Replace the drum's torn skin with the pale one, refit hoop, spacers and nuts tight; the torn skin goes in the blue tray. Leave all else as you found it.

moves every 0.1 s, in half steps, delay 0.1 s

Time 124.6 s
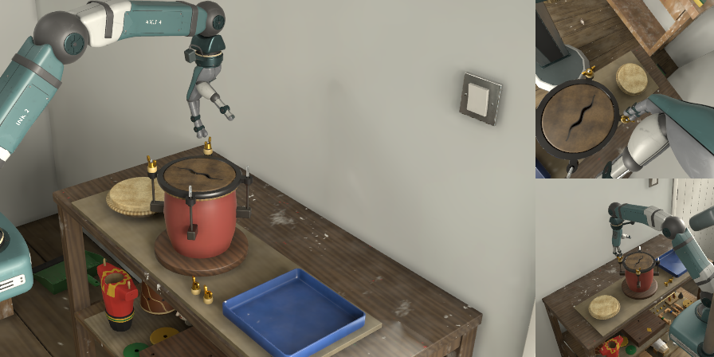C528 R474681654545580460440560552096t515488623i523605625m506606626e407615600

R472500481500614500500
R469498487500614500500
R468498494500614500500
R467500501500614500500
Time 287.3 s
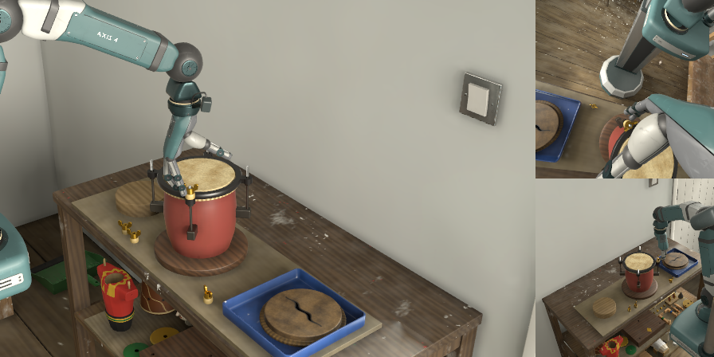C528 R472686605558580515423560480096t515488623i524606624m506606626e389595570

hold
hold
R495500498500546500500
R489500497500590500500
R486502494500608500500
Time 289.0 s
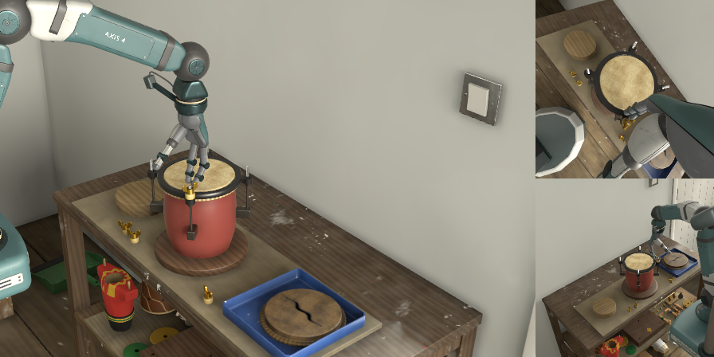C528 R457686605456580458557561555096t515488623i524606624m506607625e392596571

R504500516502612499500
R508500516500612500500m498500501
R509500513500612500500
R513500512500612500500m498499501
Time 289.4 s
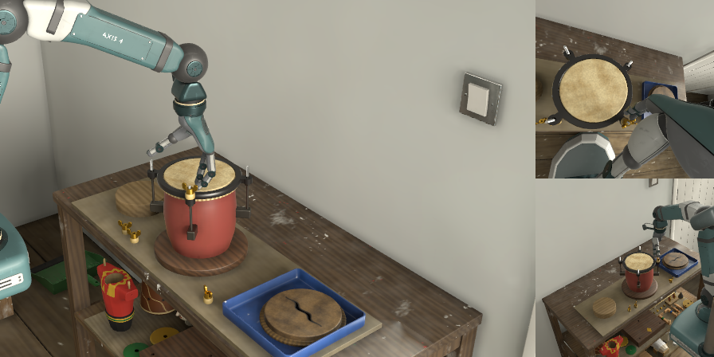C528 R457686611440580504580560495096t515488623i524606624m506607625e391596570

R513500509500610500500
R514502506500612500500
R515500503500612500500
R513500500500612500500
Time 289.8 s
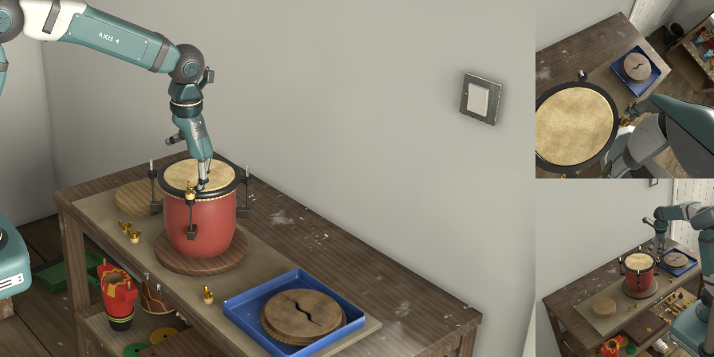C528 R462686615463580547550560437096t515488623i524606624m506607626e389595570

R514502497501612502500
R512502494501612502500
R512500494501612502500
R511500490501612502500
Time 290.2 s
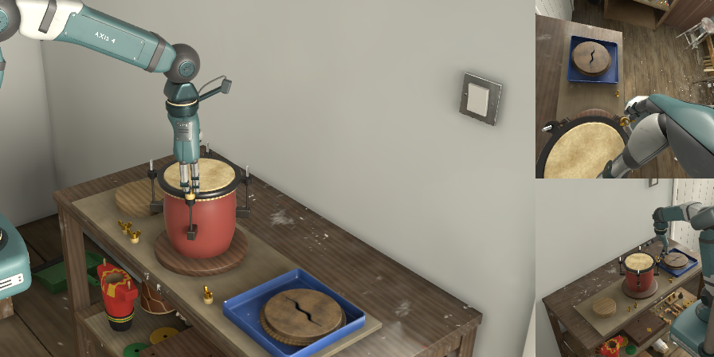C528 R467686614510580560487560421096t515488623i524606624m506607626e388595569

R509500491501604502500m499499500
R504500495500566500500
R502500499
hold
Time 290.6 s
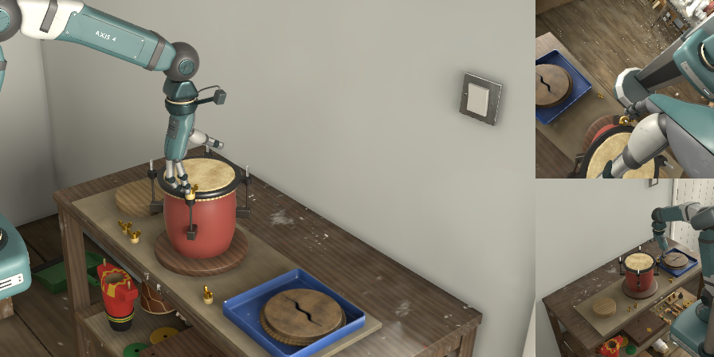C528 R470686611546580540440561448096t515488623i524606624m506607625e388595570

Rm498498499
R499498503500494500500
R492486506500464500500
R488474513500430500500
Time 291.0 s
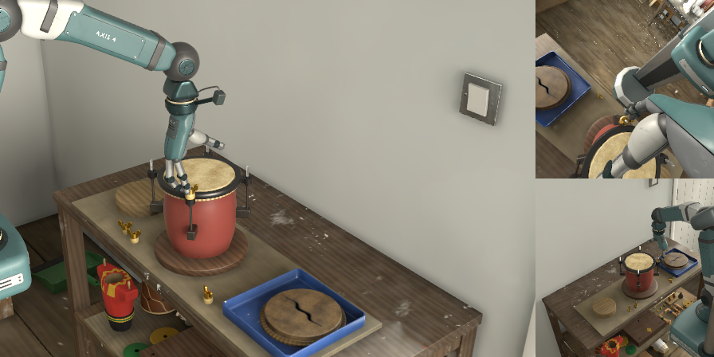C528 R470686611546580540440561448096t515488623i524606624m506607625e388595570

R485476519500406500500m500499501
R486486525498394501500m501500501
R484494526500388500500m502501501
R481498521500386500500
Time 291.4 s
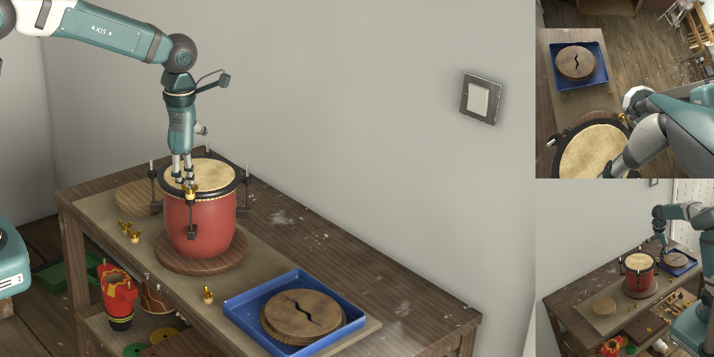C528 R466682616512580559484560422096t515488623i524606624m505606625e386594569

R481500512500388500500
R482500505500388500500
R484500499500388500500
R486500494500388500500
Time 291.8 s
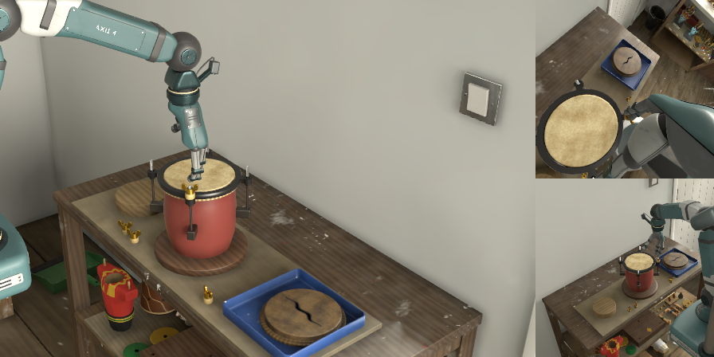C528 R460682619464580548548560436096t515488623i524606624m507606625e388595570

R487504484500388500500
R491510478500390500500
R494518474500398500500
R496526475500412500500
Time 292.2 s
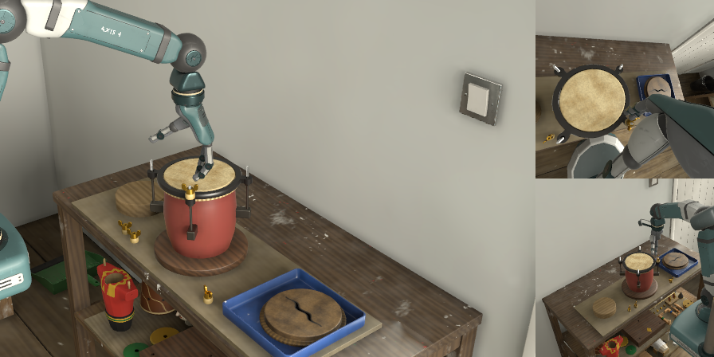C528 R457683614440580506579560492096t515488623i524606624m507606625e390596571

R498520483500446500500
hold
hold
R500500500500500500500
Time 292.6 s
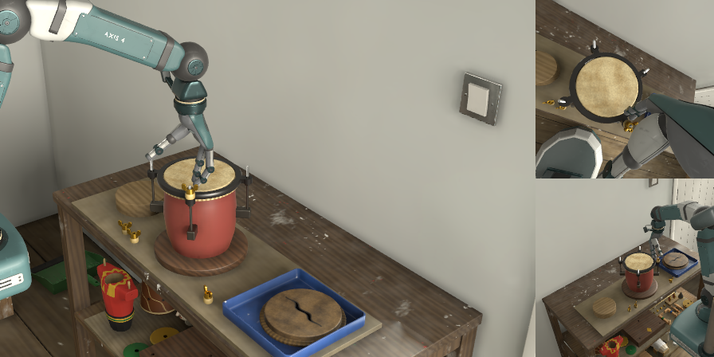C528 R456687610443580480576560526096t515488623i524606624m507606625e391596571

hold
R500500500500506500500
R502500499500534500500
R506500499500566500500
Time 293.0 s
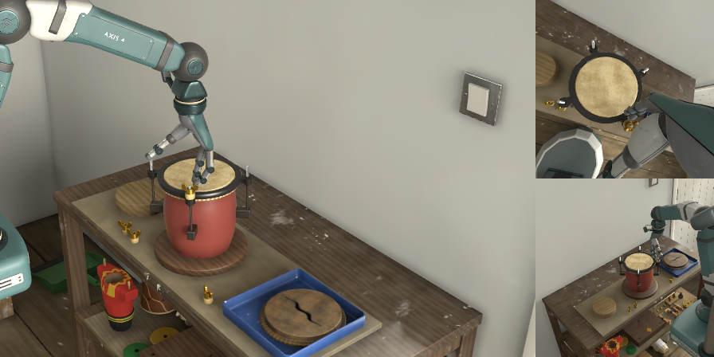C528 R456687610442580483577560522096t515488623i524606624m507606625e391596571

R508500503500580500500
R508500507500580500500
R508500507500580500500m498500500
R509500504500580500500
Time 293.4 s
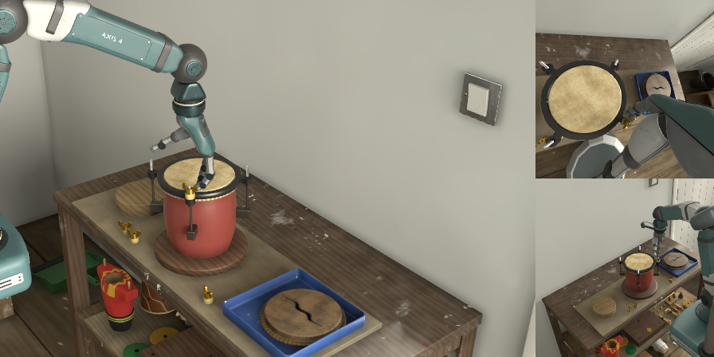C528 R458687613442580517576560477096t515488623i524606624m508606625e391596570

R508500503500580500500m497500500
R507500501500578500500
R507500501500570500500m496499500
R506500499500560500500
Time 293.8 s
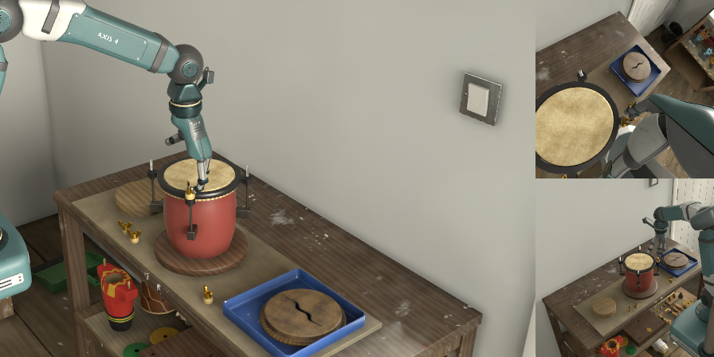C528 R461687615462580546551560439096t515488623i524606624m508607625e389595570

R502500499499544503500
R499500498499530503500m496499500
Rm495499500
hold
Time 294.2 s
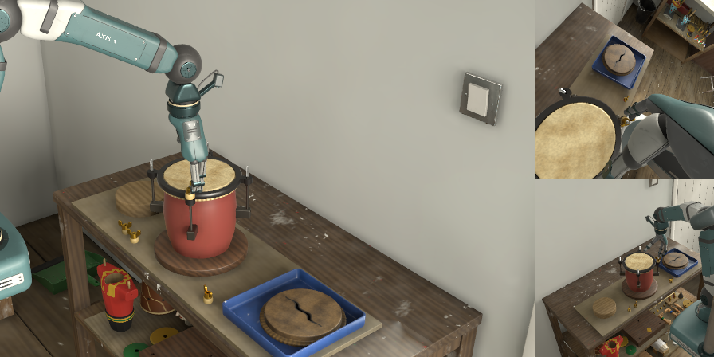C528 R463687615477580556532560427096t515488623i524606624m508607625e388595569

hold
Rm495499500
R499496498499502503500t500511501i500488501m498488500
R507488496499504503500
R510478497t500513501i500487500m499487500
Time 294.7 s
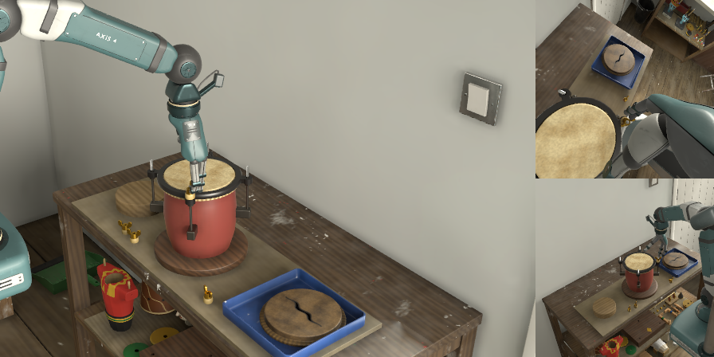C528 R463687615477580556532560427096t515488623i524606624m507606625e388595569

R504470500t500512500i500489500m499487500
R504476494502490495500t500512500i500488500m500488500
R509492478504472487500t500512500i500487500m500488500
R515506459506448477500t500512500i500488500m500488500
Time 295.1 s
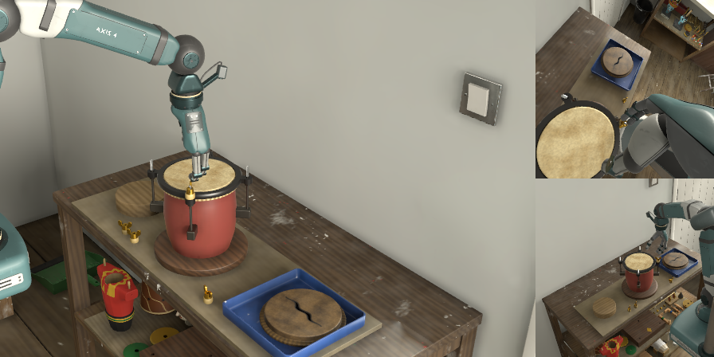C528 R465681614477580556533560427067t515506624i524586625m506589625e388594569

R522512446504428464500t500511500i500494500m500488500
R525514438497414454500t500508500i500495500m500495500
R525514434486408446500t500502500i500496500m500495500
R524518432476408445500t500498500i500499500m501500500
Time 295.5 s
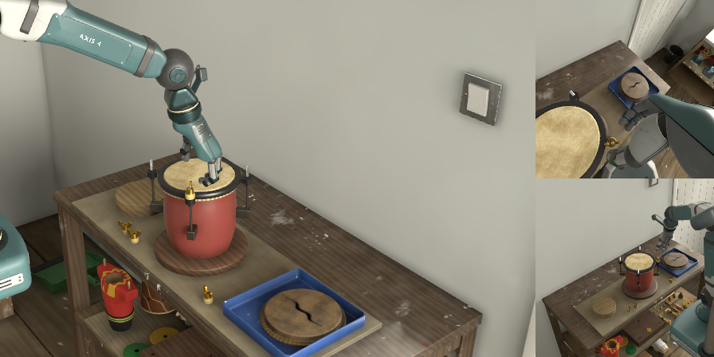C528 R469684603472586543576547456042t515519624i524576625m506575625e382593564

R519526432465410444500t500502500i500498500m500497500
R516554443464426451500t500502500
R511592461471450465500t500504500i500498500
R507622478483472480500t500501500i500499500m500501500
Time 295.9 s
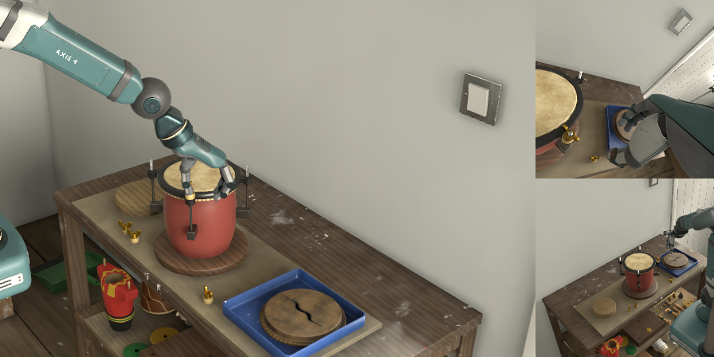C528 R473691589492599509599508509038t515520625i524573625m506573625e376592561

R503636489m500499500
R500634496m500499500
R499630498500500500500i500501500m500499500
R500614500
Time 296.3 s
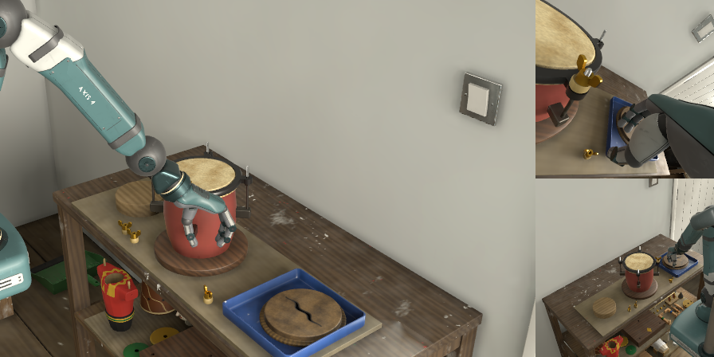C528 R475718586500600500598500521036t515521625i524572625m506573625e395596565

R500590500
R498558501
R497526499
hold
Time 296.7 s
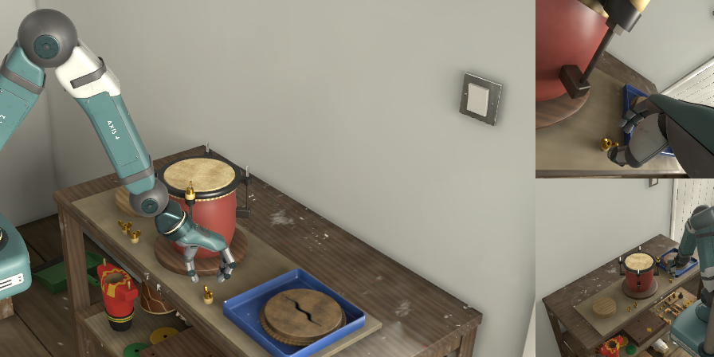C528 R475737586499600500598501521036t515521625i524573625m506572625e412605568

hold
hold
R500514500
R500528500
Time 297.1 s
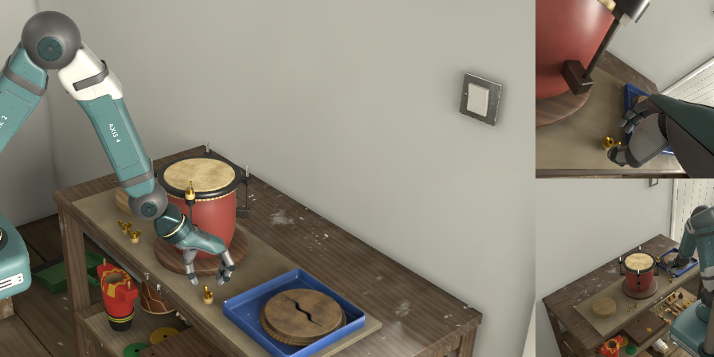C528 R474739586500600500598500521036t515521625i524573625m506572625e412606568

R500536500
R500536500
R500534500
R500532500
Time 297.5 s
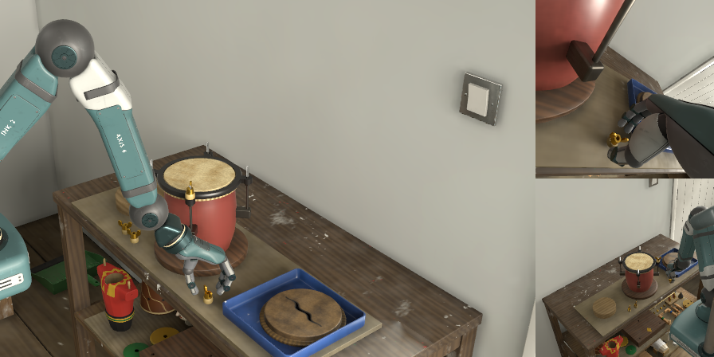C528 R474746586500600500598500521036t515521625i524573625m506572625e418610570

R499520498
hold
hold
hold
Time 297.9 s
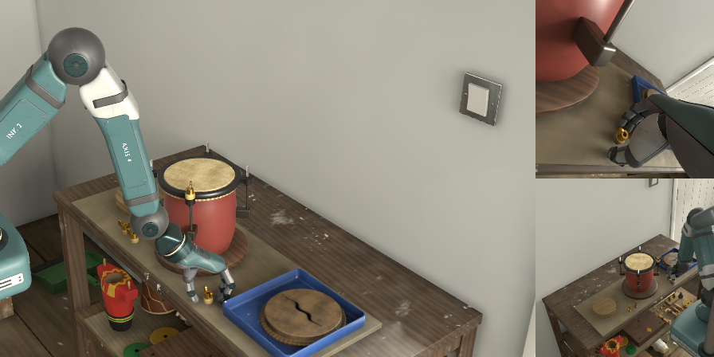C528 R474750585500600500598500521036t515521625i524573625m506572625e422613570

Rt500505500i500495500m500495500
hold
Rt500505500i500495500
Rt500506500i500495500m500495500
Ri500495500m500496500
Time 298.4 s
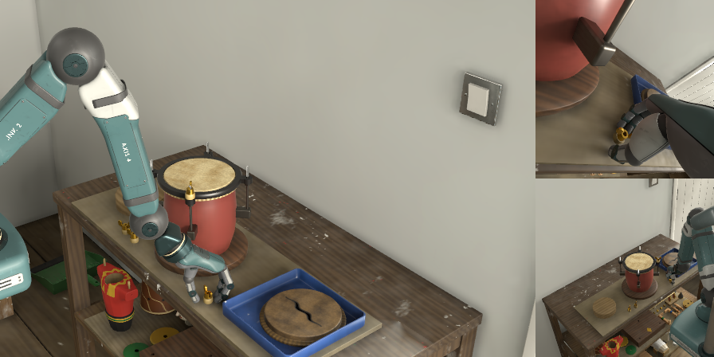C528 R474750585500600500598500521029t515524625i524568625m506568625e422613570

Rt500506500i500495500m500495500
Rt500506499i500495500m500495500
Rt500507499i500495500m500495500
Rt500506499i500495500m500495500
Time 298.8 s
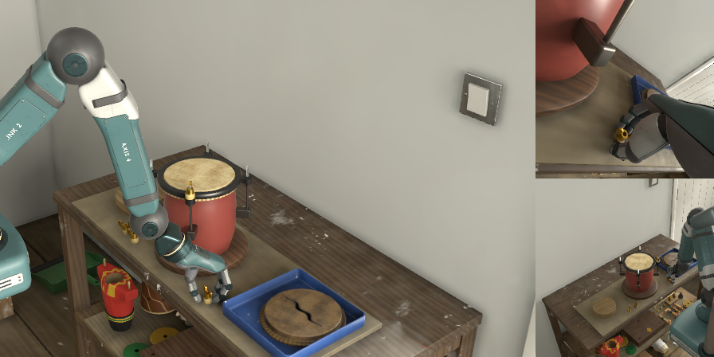C528 R474750585500600500598500521019t515529625i524562625m506562625e421613570

Rt499500500i500494500m501500500
R500502500t500503499i499498499m500499499
Rt500508498i499497498m500497498
R498500501t501511497i499497498m499495498
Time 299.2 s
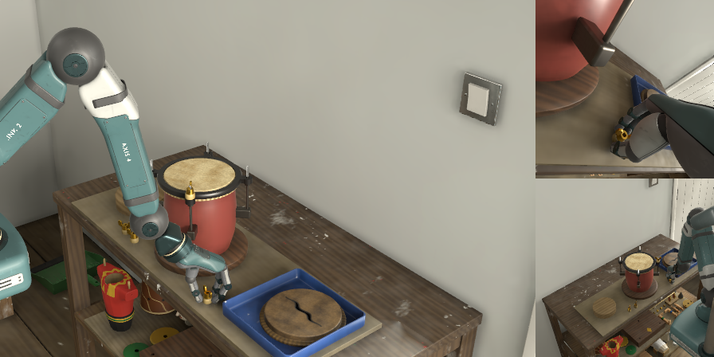C528 R474750585500600500598500521015t515529625i524559626m507561625e422613570

R500486500
R500472500i499496499
R500466500
R500468500
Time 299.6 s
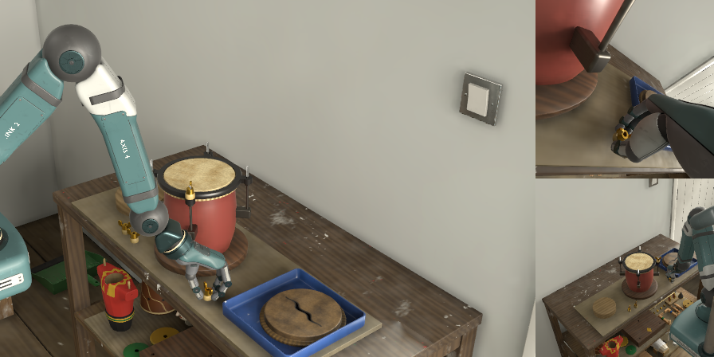C528 R474747586500600500598500521013t515532624i524560625m506560625e419611570

R500480500
hold
hold
hold
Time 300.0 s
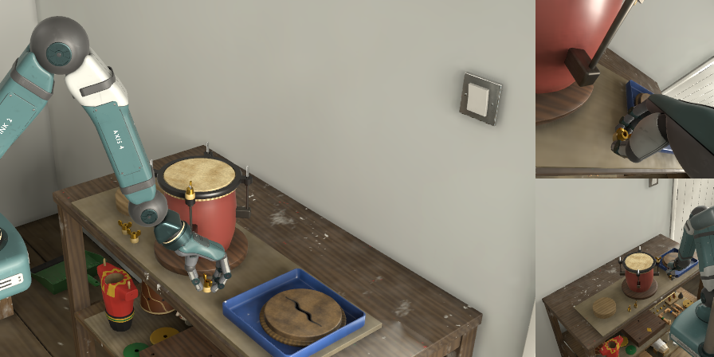C528 R474742586500600500598500521013t515532624i524560625m506560625e415608569

R500472500
R500442500
R499416498
R500404500
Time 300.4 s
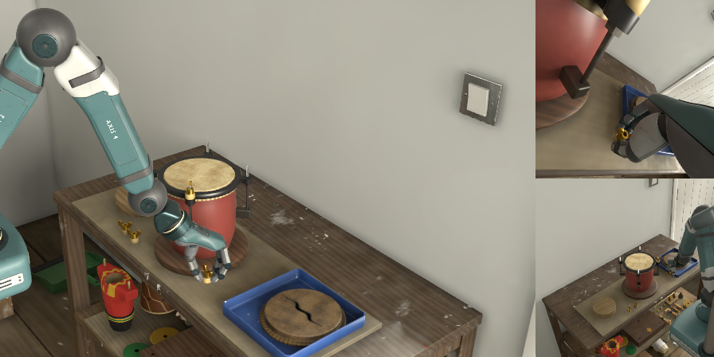C528 R474734586500600500598500521013t515532624i524560625m506560625e410604568

R500396500
R500394500
R500394500
R501396502
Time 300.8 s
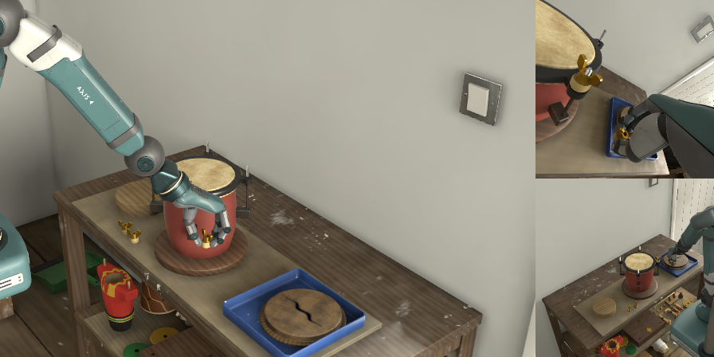C528 R474712585500600500598500521012t515532624i524560625m506560625e391595564

R505398511500498500500
R510404524500494500500
R520430553500490500500
R531458578500484500500
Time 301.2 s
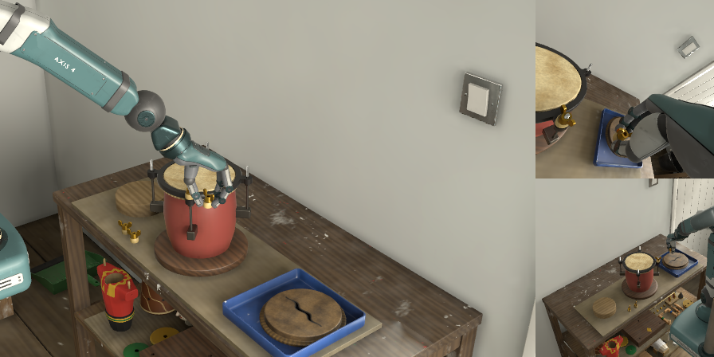C528 R476691589501600500597499524012t515532624i524560625m506560625e376592561

R537482595500482500500
R538494602500482500500
R537500603500482500500
R537502603500484500500
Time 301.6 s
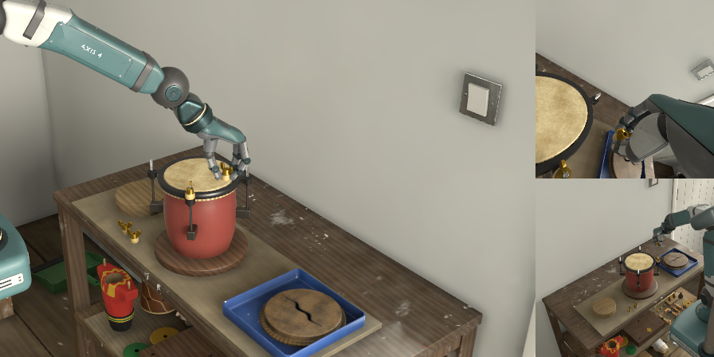C528 R484687609500600500593500537012t515532624i524560625m506560625e384593565

R537502603502486499500
R534504597502486499500
R523518571502490499500
R513530543
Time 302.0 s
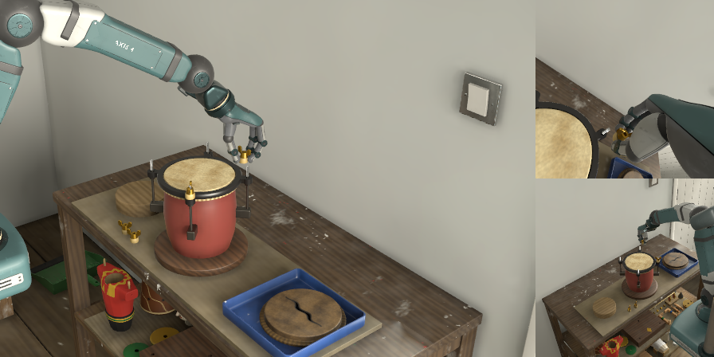C528 R492687629499600499588501547012t515532624i524560625m506560625e396598574

R506522520502498499500
R500508509
hold
hold
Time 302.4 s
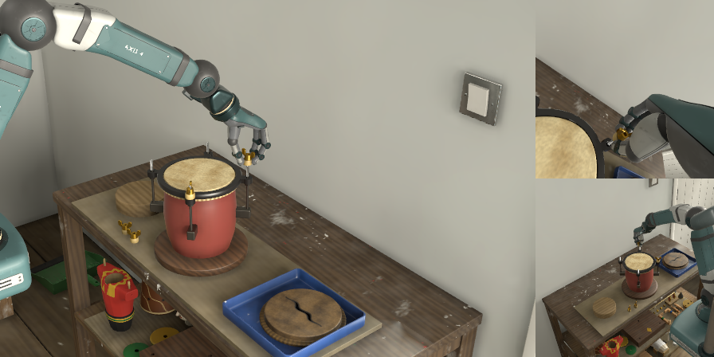C528 R493691633500600500588500548012t515532624i524560625m506560625e400601577

R501504497
R501506497
R499508498
R500506500
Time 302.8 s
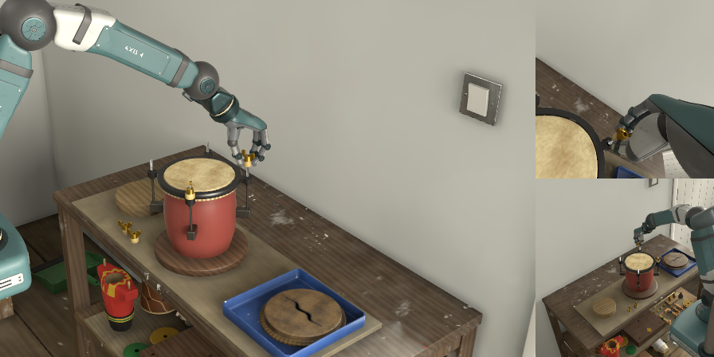C528 R493692632500600500588500548012t515532624i524560625m506560625e400601577

R500506500
R500506500
R500504500
hold
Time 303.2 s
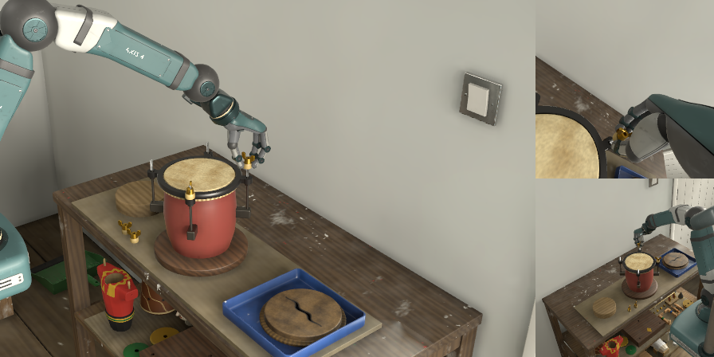C528 R493693632500600500588500548012t515532624i524560625m506560625e401601577

hold
R499506498
R499512498
R500512500
R500510500
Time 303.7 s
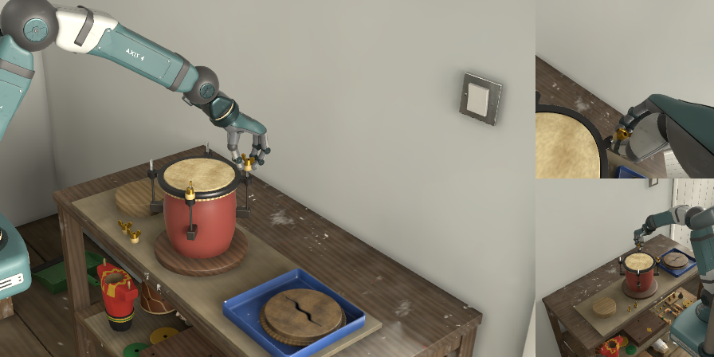C528 R493695632500600500588500548012t515532624i524560625m506560625e401601578

R500512500
R499514498
R499516498
R500516500
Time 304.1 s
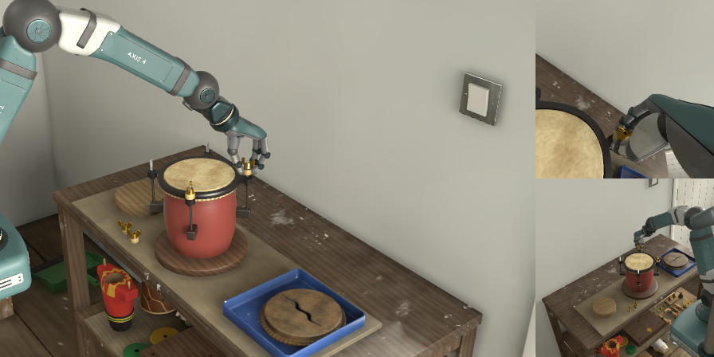C528 R493697632500600500588500548012t515532624i524560625m506560625e402602578

R498510501
hold
hold
Rt501505499
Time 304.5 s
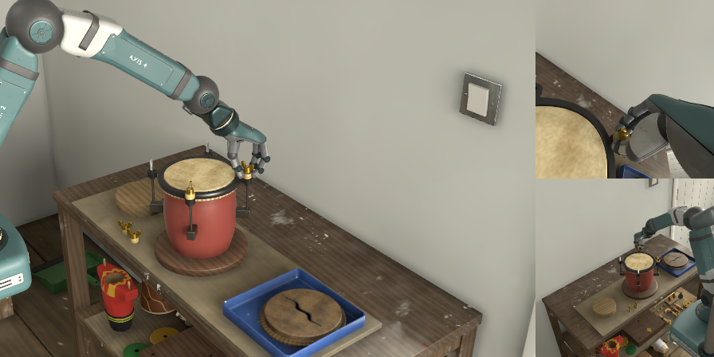C528 R493699632500600500588500548012t515533624i524560625m506560625e403602579

Rt500502500i500499500m500499500
Rt500499500i500501500m500501500
Rt500497500i500503500m500503500
Rt500495500i500505500m500505500
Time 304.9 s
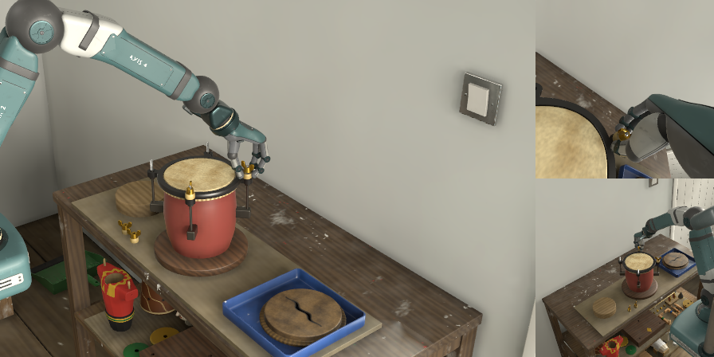C528 R493699632500600500588500548014t515532624i524560626m506561625e403602579

Rt500491500i500510500m500510500
Rt500494500
Ri500505500m501505500
hold
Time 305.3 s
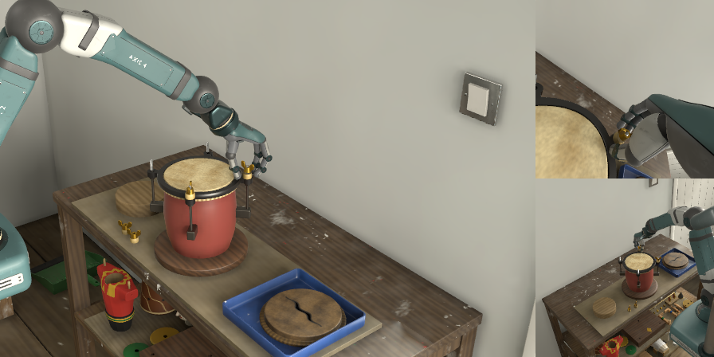C528 R493699632500600500588500548030t515524624i524569626m506569625e403602579

hold
Rm500499500
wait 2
R500482500t500488500i500512500m500512500
R502460499t500476500i500523500m500524500
R500440496496494500500t501469500i500530500m500534500
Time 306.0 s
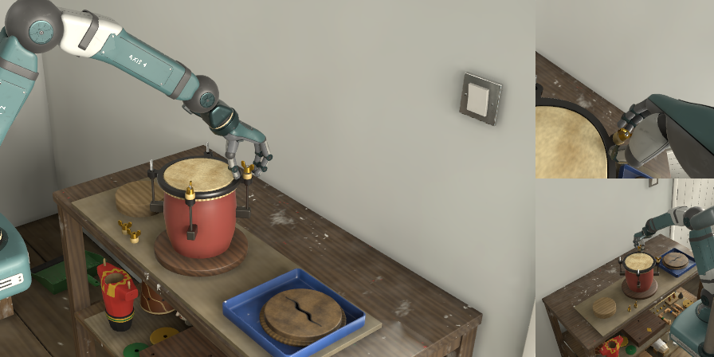C528 R493698632500600500588500548035t515522624i524572626m507572625e402602578

R498436492488484499500t500474499i500523499m500526500
R495454487472464498500m500515499
R494478479458442497500i500505498
R497488477452432498500t500498499
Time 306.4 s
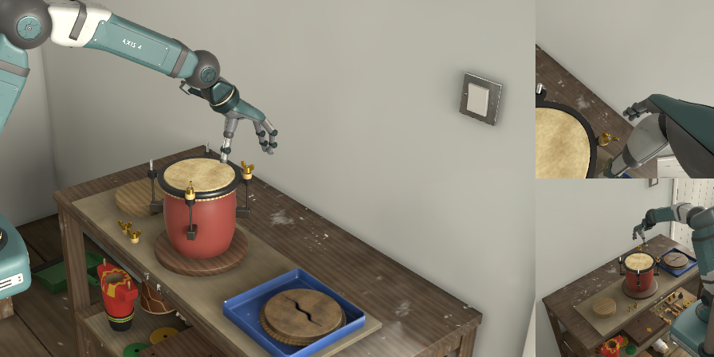C528 R492686630502599489580505559096t515490624i524603625m507605626e399600576

R500488478453428501500
R503488480456426502500
R507486483459426503500
R509488487462424504500
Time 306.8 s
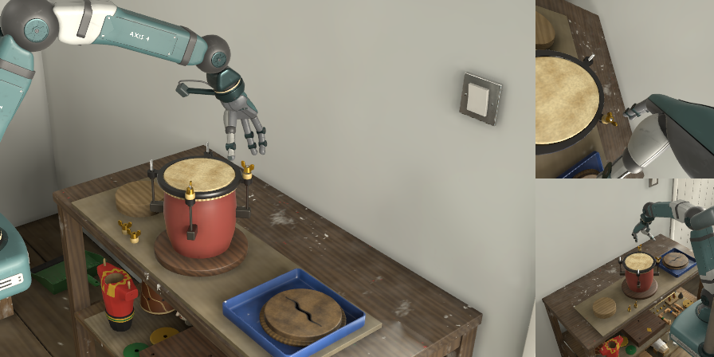C528 R493683624516590460540531586096t515488623i524601626m507606625e402601578

R508488489465422507500
R511490495468422507500
R513490498471422508500
R512494501473420509500
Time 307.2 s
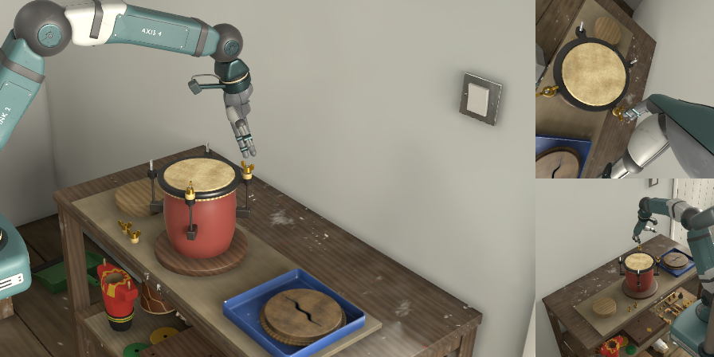C528 R495680622539580454487554583096t515488623i524601626m507606625e406605581

R511496503477420512500
R509496509480420513500
R506498512482422514500
R504502512487432514500
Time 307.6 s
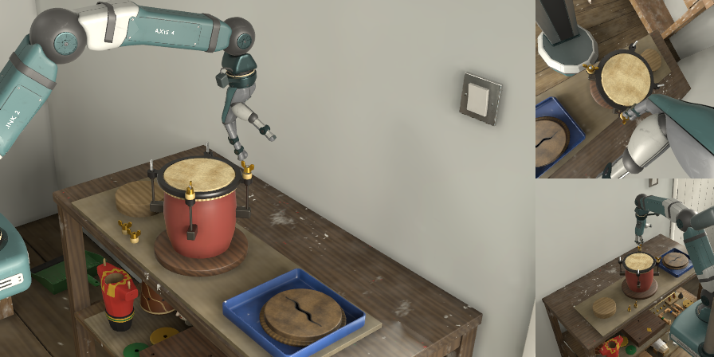C528 R498679624556577469441563550096t515488623i524601626m507606625e411609585

R503502510492448511500
R501500506496470506500
hold
hold
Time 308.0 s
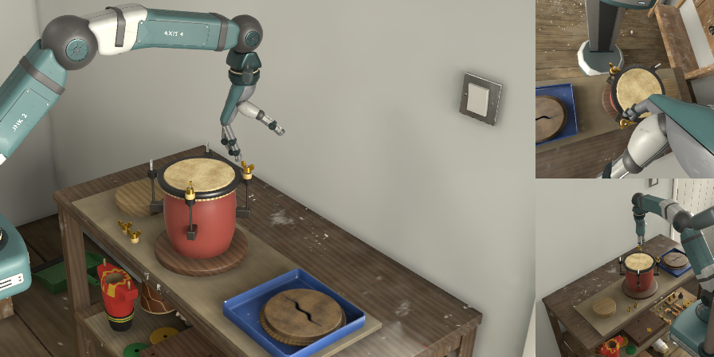C528 R499679626559580486423560519096t515488623i524601626m507606625e415613587

R500500500
hold
R500502500
R499512498500506500500
R497522499500510500500
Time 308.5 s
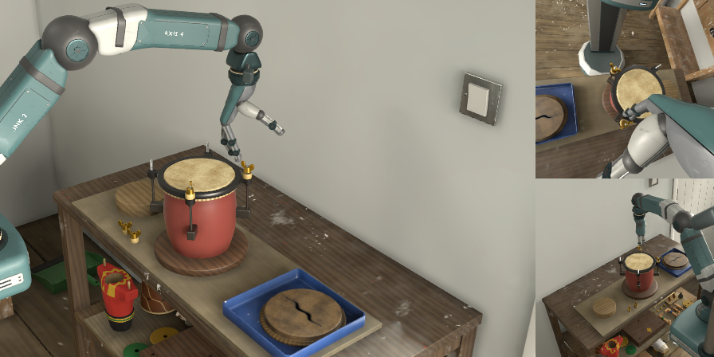C528 R499680626559580486422560518096t515488623i524601626m507606625e415613587

R499528498500508500500
R498526501500510500500
R496518500500544500500
R492506502500584500500
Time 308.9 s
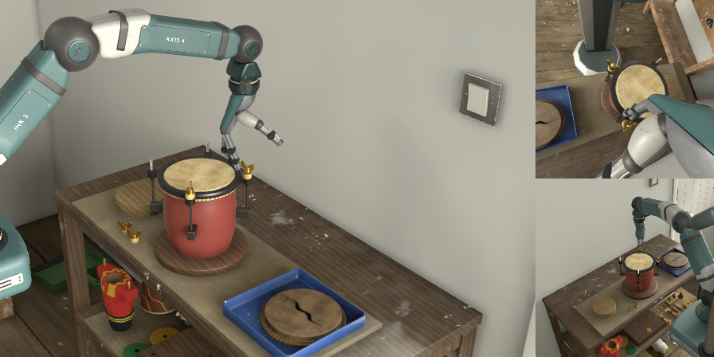C528 R498685626558580482424560523096t515488623i524601626m507606625e415614588

R487500500500604500500
R484500499500606500500
R483500502500608500500
R482500505500608500500m498500500
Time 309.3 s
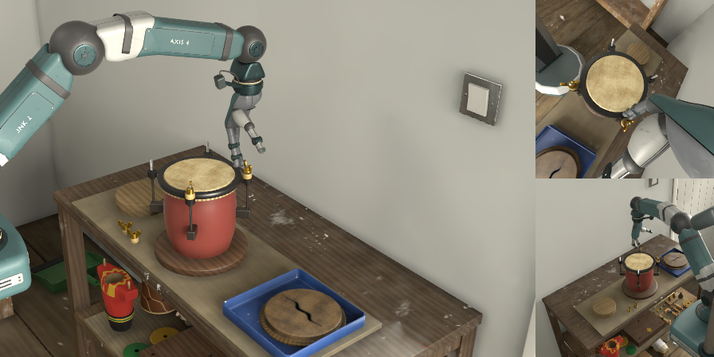C528 R494685625527580446463560571096t515488623i524601626m508607625e417616589

R484500508500610500500
R485500510502610499500
R488500513501608497500m497499501
R491500513500608500500
